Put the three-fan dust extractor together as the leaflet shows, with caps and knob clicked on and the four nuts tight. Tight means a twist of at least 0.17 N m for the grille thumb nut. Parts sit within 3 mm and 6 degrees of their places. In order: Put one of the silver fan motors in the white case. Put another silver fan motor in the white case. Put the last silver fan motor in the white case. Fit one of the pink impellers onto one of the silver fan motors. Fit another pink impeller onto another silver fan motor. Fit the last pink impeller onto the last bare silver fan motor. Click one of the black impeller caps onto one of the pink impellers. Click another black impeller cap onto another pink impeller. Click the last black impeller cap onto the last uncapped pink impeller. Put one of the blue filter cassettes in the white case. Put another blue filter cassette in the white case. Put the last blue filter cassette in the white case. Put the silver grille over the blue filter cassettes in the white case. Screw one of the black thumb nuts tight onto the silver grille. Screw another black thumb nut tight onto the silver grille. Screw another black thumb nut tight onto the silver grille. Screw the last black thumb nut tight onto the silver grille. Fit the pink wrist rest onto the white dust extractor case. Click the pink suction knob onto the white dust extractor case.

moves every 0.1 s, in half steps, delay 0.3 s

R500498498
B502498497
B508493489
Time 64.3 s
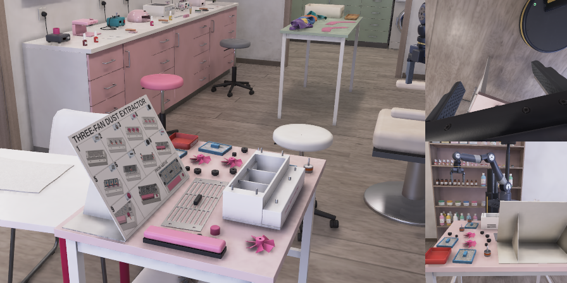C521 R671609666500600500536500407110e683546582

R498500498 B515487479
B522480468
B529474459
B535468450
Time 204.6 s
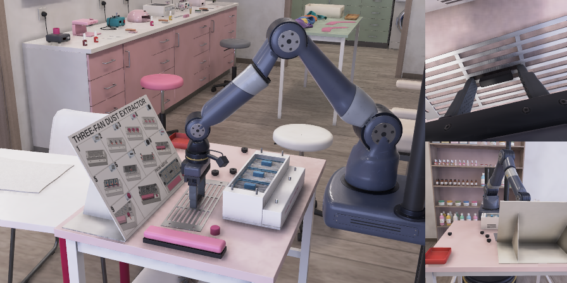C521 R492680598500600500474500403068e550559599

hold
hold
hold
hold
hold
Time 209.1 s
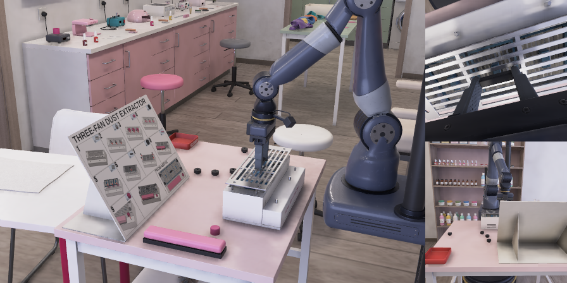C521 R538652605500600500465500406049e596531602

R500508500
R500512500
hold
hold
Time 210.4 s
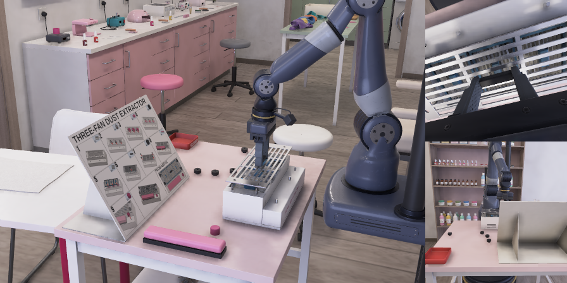C521 R538650605500600500465500406049e598531602

R498506502
R502506500
R502506500
R502506500
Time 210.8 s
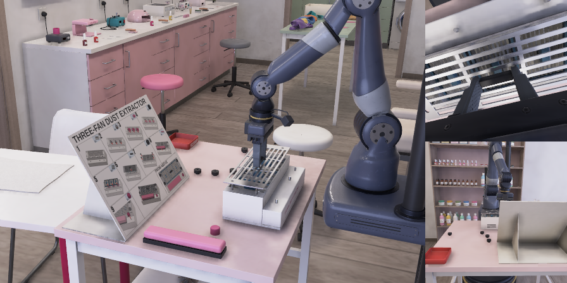C521 R537651605500600500465500406049e596531602

R500508502
R500508502
R500506502
R502504500
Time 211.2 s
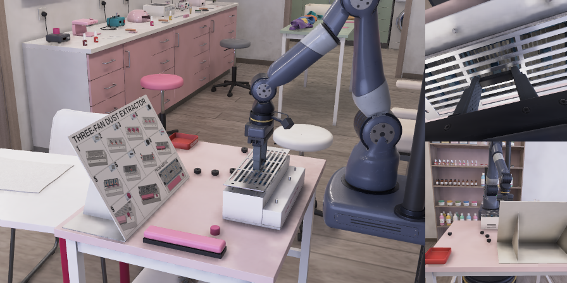C521 R537653605500600500465500406049e594532602

hold
hold
hold
R500508502
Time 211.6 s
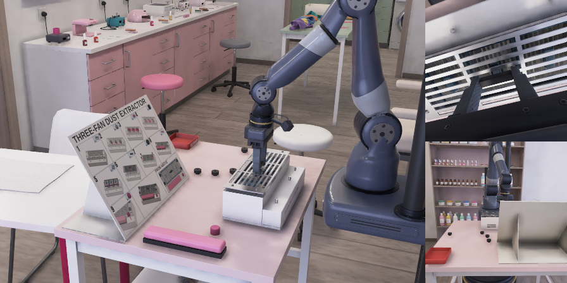C521 R537655605500600500465500406049e593532602

R500516502
R500512500
R502502500
hold
hold
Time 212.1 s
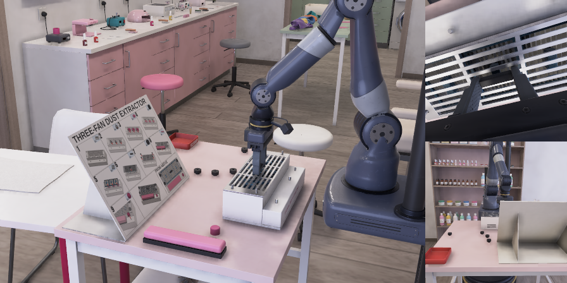C521 R537657605500600500465500406049e591533602

R502500502500500500514
R500500502500500500513
hold
hold
hold
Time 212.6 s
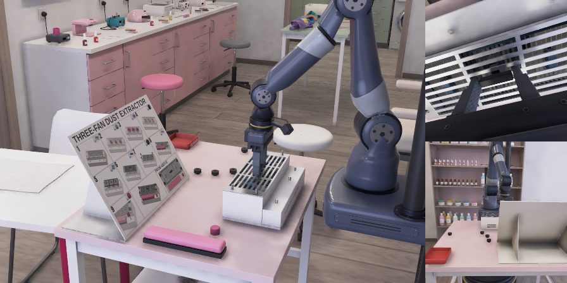C521 R537657605500600500465500406062e591533602

hold
R502482500
R500464502
R496460513500498500500
R490470528500492500500
R482484555500474500500
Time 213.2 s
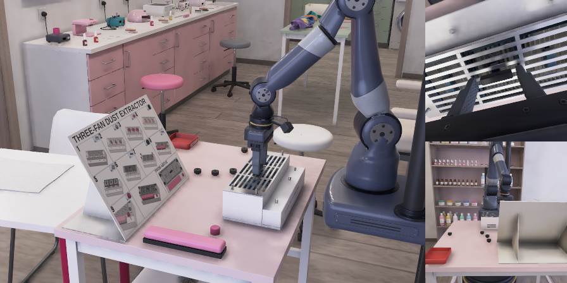C521 R537653605500600500465500406062e594532602

R472494581500454500480
R468500594500440498500
R466504596500430498500
R464510597500424500500
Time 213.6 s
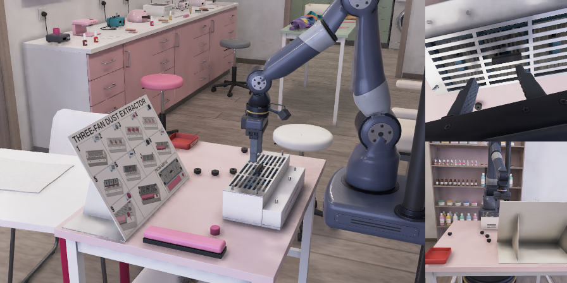C521 R534649614500600500479500402062e595532604

R466516594500424502500
R471528585502430502500
R475542575502434500500
R480556556502442500500
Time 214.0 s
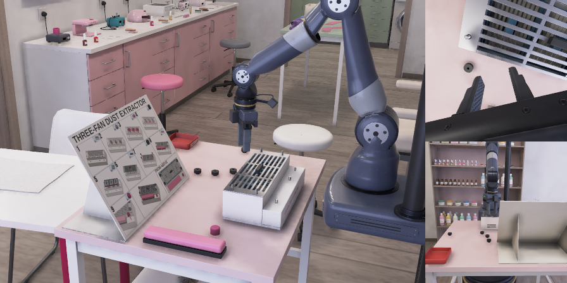C521 R525651637500600499538499407042e584536614

R486566539500452502500
R493564521500466502500
R499554508502480500500
R502532502502492500500
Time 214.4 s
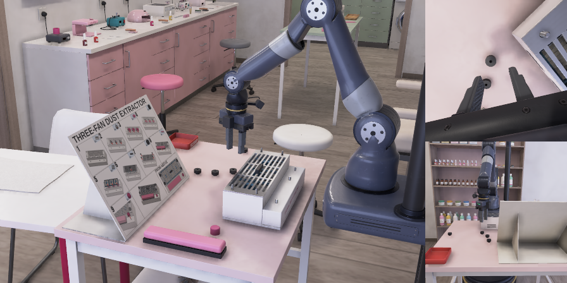C521 R520663650500600499574500432042e573544623

hold
hold
hold
hold
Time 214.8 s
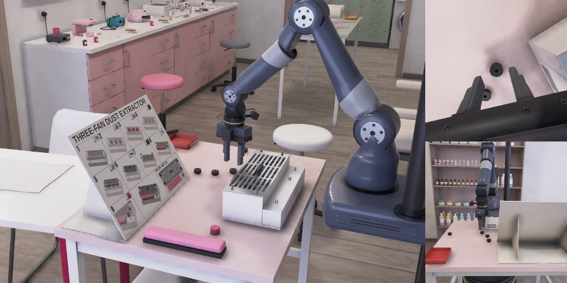C521 R520671651500600500580500439042e569547626

hold
R500514498
R500530498
R502540500
R502540500
R502526500
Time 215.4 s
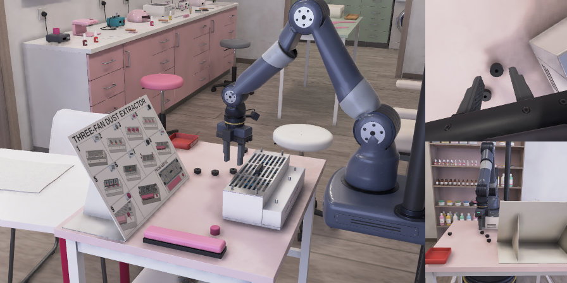C521 R520673651500600500579500439042e567549627

hold
hold
hold
hold
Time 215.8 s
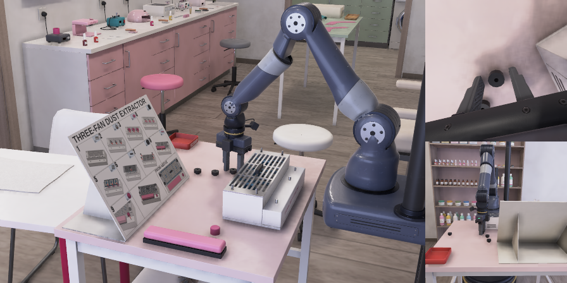C521 R520680651500600500579500439042e564552628

R502498500500500500471
hold
hold
hold
hold
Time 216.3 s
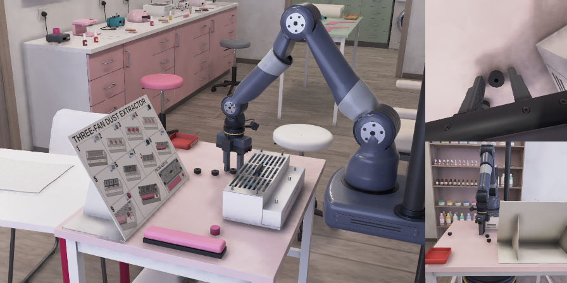C521 R520679651500600500579500439030e564552628

hold
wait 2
R502478500
R504454499500496500500
R512430496500476500500
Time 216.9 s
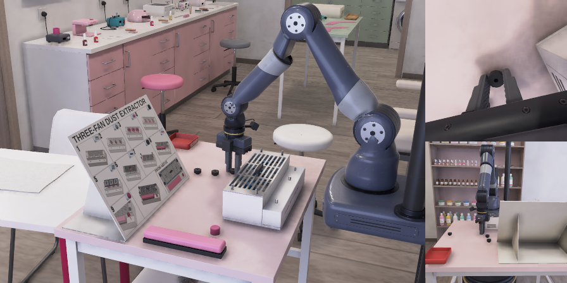C521 R520679651500600500579500439023e564552628

R519420493498460500500
R515446494498472500500
R508482497500490500500
hold
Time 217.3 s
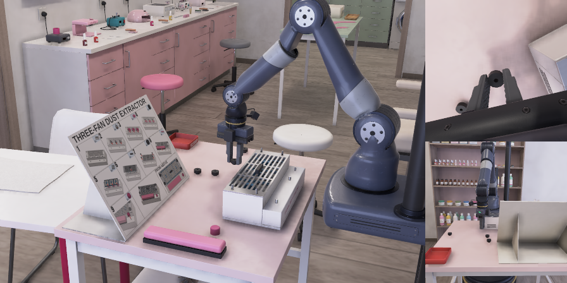C521 R521668651500600500586500449023e569547625

hold
R516474496500466500500
R533446489500432500500
R544440483500418500500
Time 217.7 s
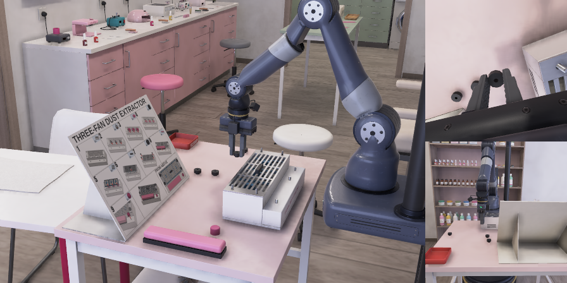C521 R523664650500600500590500457023e574543623

R548448481500418498500
R554450480500418498500
R558452479500424500500
R548470483500450500500
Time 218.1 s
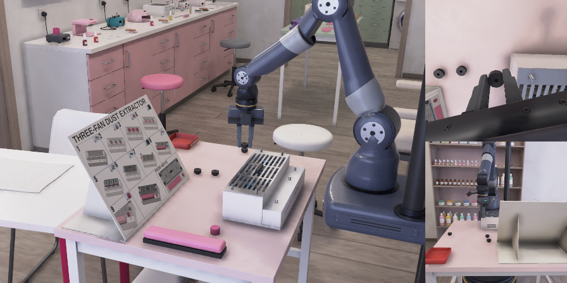C521 R531652647500600500599500512023e586536617

R534488487500476498500
R517498493498492498500
R506498499
R502500500500500500500
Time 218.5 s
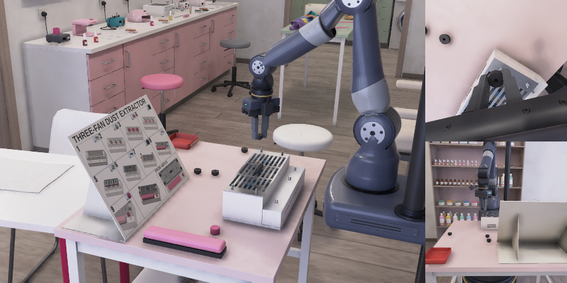C521 R540645643500600500588500548023e596532612

hold
R500502500
R502514500
R502528500
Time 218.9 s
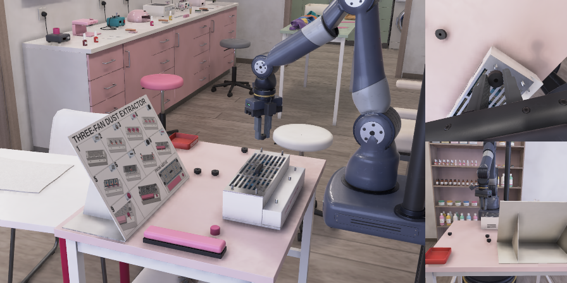C521 R542645643500600500587500550023e598532611

R502530500
R502522500500498500500
R502512500500488500500
R500508502500480502500
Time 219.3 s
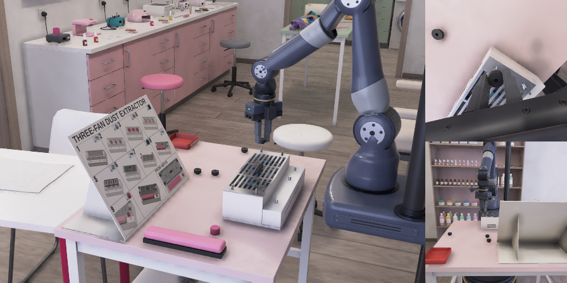C521 R542649642500600500587500550023e596532612

R500508500500476500500
R502508500500474500500
R500510500500474500500
R502512500500476500500
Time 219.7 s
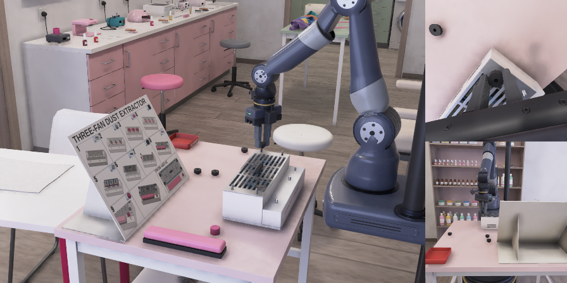C521 R542653642500600500579500561023e593533614

R500510500500484500500
R500508500
hold
R502502500
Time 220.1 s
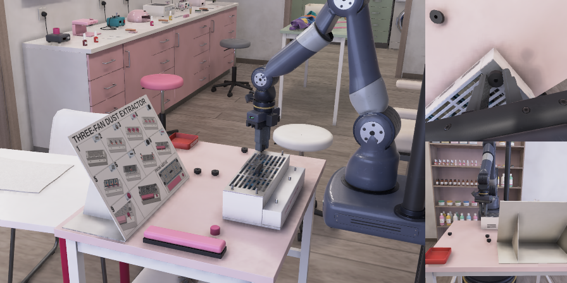C521 R542655642500600500569500573023e592534615

hold
hold
R502502500500516500500
R502502500500536500500
R502502500500568500500
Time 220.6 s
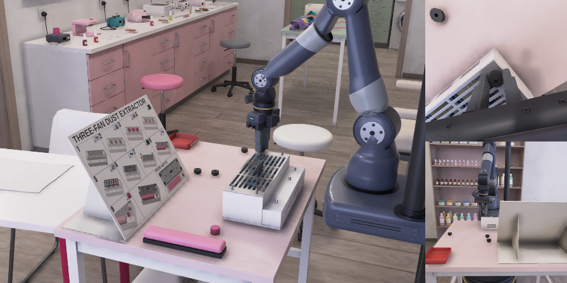C521 R542655643500600500568500573023e592534615

R502502500500596500500
R502502500500608500500
R502502500500608500500
R502502500500610500500
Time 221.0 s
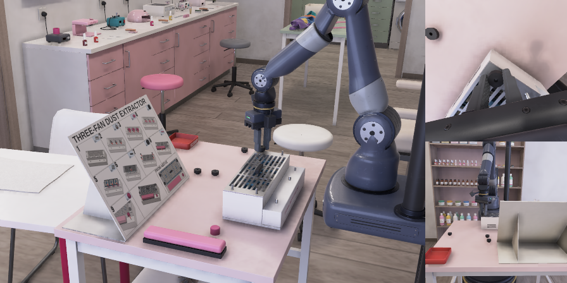C521 R542655642500600500594500535023e592534615

R502502500500610500500
R502502500500610500500
R502502500500608500500
R502502500500610500500
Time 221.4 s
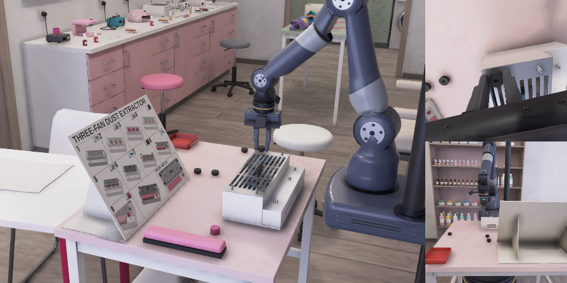C521 R542655642500600500590500456023e591534615

R502502500500610500500
R502502500500610500500
R504502499502610500500
R504502499502610500500
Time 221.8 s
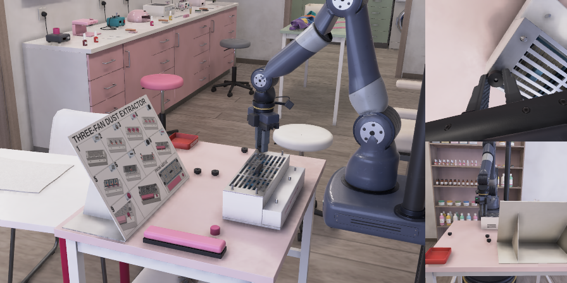C521 R542655643500600500531500405023e591534615

R504502499500612500500
R502502498500610500500
R502502498500610500500
R502502498500610500500
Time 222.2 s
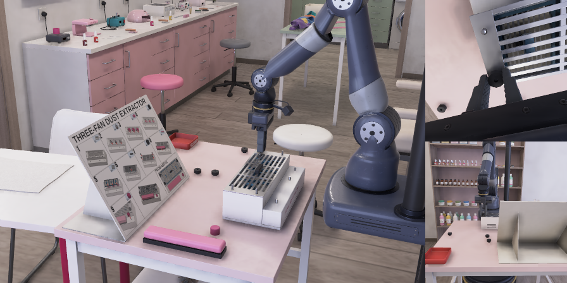C521 R542655643500600500452500413023e591534615

R502502498500610500500
R502502498500608502500
R502500498500610502500
R502500498500610500500
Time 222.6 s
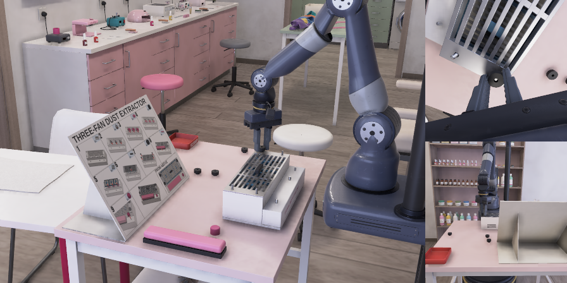C521 R542656643500600500403500475023e591534615

R502500498498608500500
R502500498500610502500
R502500498500610502500
R502500498500608500500
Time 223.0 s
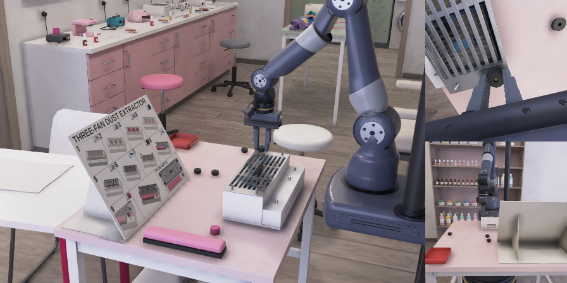C521 R542656643500600500410500545023e591534615

R502500498500610500500
R502500498500610500500
R502500498500602500500
R502500498500564500500
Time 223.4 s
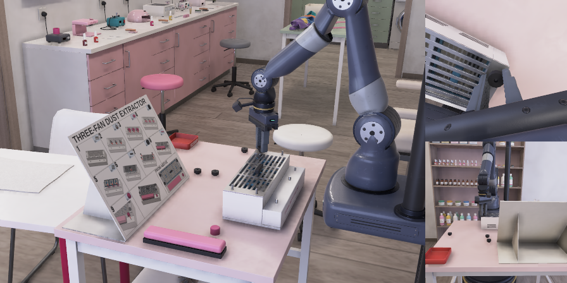C521 R542656643500600500481500598023e591534615

R502500500500524500500
hold
hold
R502500498500500500514
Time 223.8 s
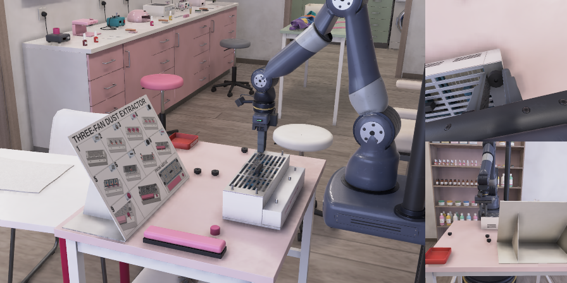C521 R542656643500600500529500596023e591534615

R502500498500500500507
R500500500
hold
R500500502500494500516
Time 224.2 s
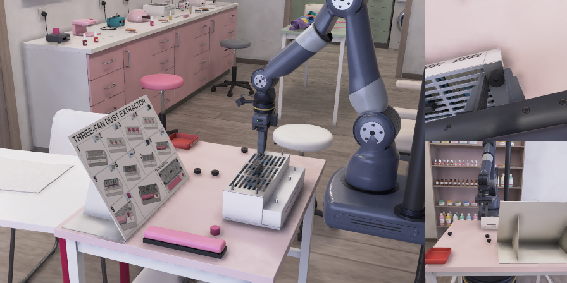C521 R542656642500600500529500596030e591534615

R502498502500454500500
R502498500500412500500
R500500500500394500500
R500500500500390500500
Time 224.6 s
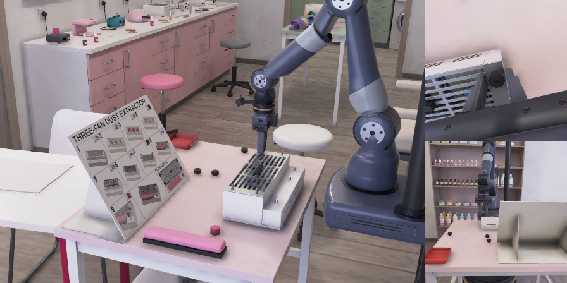C521 R542656642500600500515500599040e591534615

R500500500500390500500
R502500500498390500500
R502500500498390500500
R502498502500392500500
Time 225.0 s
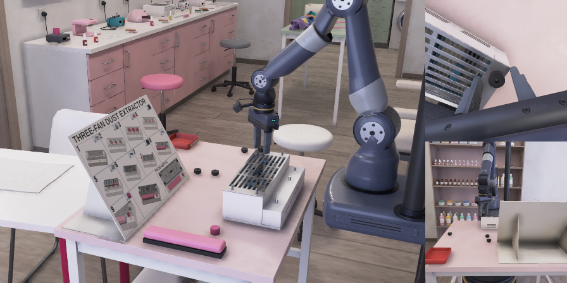C521 R542656642500600500447500585046e591534615

R500498500500390500500
R500500500500390498500
R500500500500390500500
R502500500500390500500
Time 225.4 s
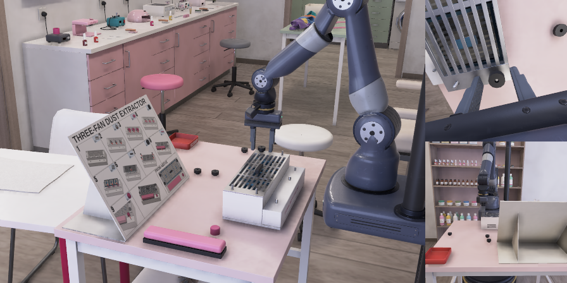C521 R542656642500600500402500518046e591534615

R502498500500392500500
R500498500500390500500
R500500502500390500500
R502500502500392500500
